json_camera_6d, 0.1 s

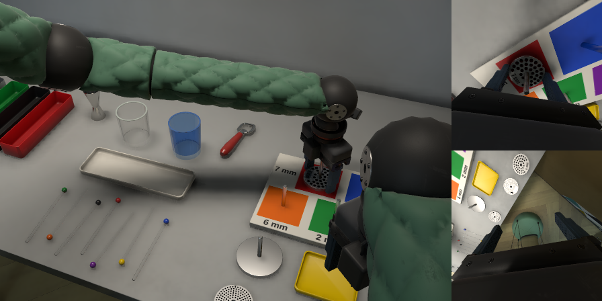R 158 169 520, 1 73 68, 45 60 -66, 110. L 206 55 1017, 1 73 68, 45 60 -66, 69. Camera 765, -1 -73 -68
{"right": {"position": [0.158, 0.169, 0.520], "rotation": [0.891, -0.318, 0.325, 0.454, 0.601, -0.657], "gripper": 0.110}, "left": {"position": [0.206, 0.055, 1.017], "rotation": [0.891, -0.319, 0.324, 0.454, 0.604, -0.655], "gripper": 0.069}}

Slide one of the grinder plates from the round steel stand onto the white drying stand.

{"right": {"position": [0.158, 0.169, 0.520], "rotation": [0.891, -0.319, 0.324, 0.454, 0.602, -0.657], "gripper": 0.110}, "left": {"position": [0.206, 0.056, 1.017], "rotation": [0.891, -0.319, 0.324, 0.454, 0.603, -0.656], "gripper": 0.086}}
